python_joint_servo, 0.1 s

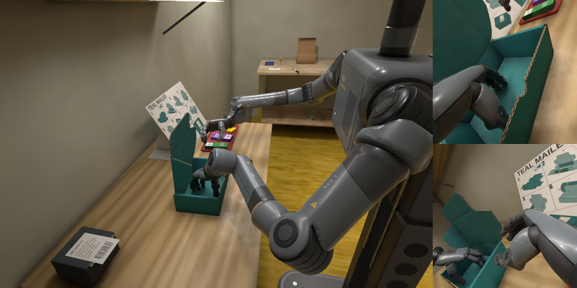R joints 12 55 -18 84 141 -47 -19, 570 -232 1007, -6 95 -30, 98 11 16, 40, tips 17 19 124, 26 75 125, 6 75 125, -15 76 121. L joints 34 35 -62 103 25 -55 37, 535 -2 900, 0 0 -100, -80 60 0, 73, tips 16 -2 123, 28 -91 124, 6 -92 125, -17 -92 121. Torso joints 766. Base. Camera 317 685 1506, 22 -85 -49, -97 -22 -4
right.servo_j([0.210, 0.965, -0.309, 1.475, 2.466, -0.828, -0.336])
right.gripper.move(0.040)
right.move_thumb(0.017, 0.019, 0.124)
right.move_index(0.026, 0.075, 0.125)
right.move_middle(0.006, 0.075, 0.125)
right.move_ring(-0.015, 0.076, 0.121)
left.servo_j([0.589, 0.619, -1.084, 1.803, 0.433, -0.965, 0.639])
left.gripper.move(0.073)
left.move_thumb(0.016, -0.002, 0.123)
left.move_index(0.028, -0.091, 0.124)
left.move_middle(0.006, -0.092, 0.125)
left.move_ring(-0.017, -0.092, 0.121)
torso.move(0.766)
base.move(0.000, 0.000, 0.000)

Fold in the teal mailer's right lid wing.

right.servo_j([0.234, 0.885, -0.279, 1.393, 2.412, -0.826, -0.228])
right.move_thumb(0.017, 0.018, 0.124)
right.move_ring(-0.016, 0.076, 0.121)
left.servo_j([0.578, 0.599, -1.097, 1.750, 0.415, -0.921, 0.634])
left.move_thumb(0.017, -0.002, 0.123)
left.move_index(0.027, -0.091, 0.124)
left.move_ring(-0.016, -0.092, 0.121)
torso.move(0.767)
